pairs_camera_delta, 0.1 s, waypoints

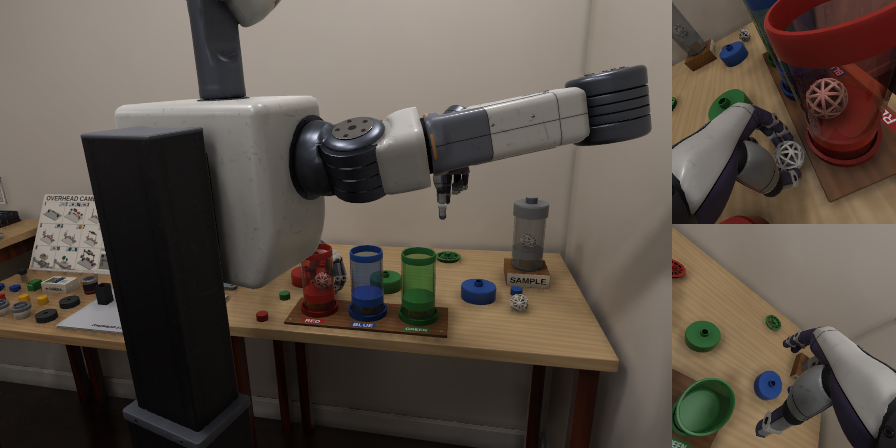R 250 -41 1079, 6 94 34, 23 -34 91, 96, tips 15 -12 123, 24 106 124, 7 107 125, -10 41 66, -22 40 60. L -26 175 1259, -2 100 5, -97 -3 25, 34, tips 15 -20 124, 24 -70 126, 6 -70 125, -10 -40 63, -21 -39 57. Base. Camera 1391, -5 -95 -30

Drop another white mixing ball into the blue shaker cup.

R: position x=+0 y=+0 z=+0 rotation rx=+0.1 ry=+0.5 rz=-0.1 index index_x=+1 index_y=+1 index_z=+0 middle middle_x=+0 middle_y=+0 middle_z=+0 ring ring_x=+0 ring_y=+0 ring_z=+0 little little_x=+0 little_y=+0 little_z=+0 | L: position x=-4 y=-76 z=-24 rotation rx=+0.6 ry=+0.2 rz=-0.1 grip=-15 thumb thumb_x=+1 thumb_y=-10 thumb_z=-2 index index_x=-1 index_y=+7 index_z=-2 middle middle_x=+0 middle_y=+5 middle_z=-1 ring ring_x=+0 ring_y=-1 ring_z=-5 little little_x=+0 little_y=-1 little_z=-4 | base forward=+0 left=+0 turn_left=+0.0
